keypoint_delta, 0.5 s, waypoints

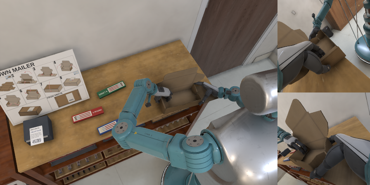R 349 1132 649, -87 26 -41, -43 -1 90, 96, tips 16 -18 120, 21 112 119, 3 111 121. L 168 1130 605, 7 100 2, -95 7 -29, 34, tips 15 -25 123, 21 -73 125, 4 -75 125. Base. Camera 1964, 3 87 50, 100 -3 0

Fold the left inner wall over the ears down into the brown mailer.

R500500500500500500500500500t500507502i501501500m500499501 L506502502504497501468503490t500494500i500505500m500504500
